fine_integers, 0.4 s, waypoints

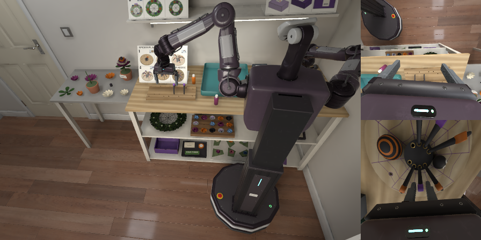R 580 -244 79, 0 0 -100, -88 -48 0, 25. L 192 589 319, 0 0 -100, 0 100 0, 110. Base. Camera -711 234 1031, 64 21 -74, 23 -97 -7
57974,-24432,7895,27037,-15951,-50,2492,19209,58873,31890,-3,-31389,42,11000,0,0,0

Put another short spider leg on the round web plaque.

57985,-24150,11324,27020,-15937,14,2492,19219,58859,31897,-3,-31392,29,11000,2,9,1
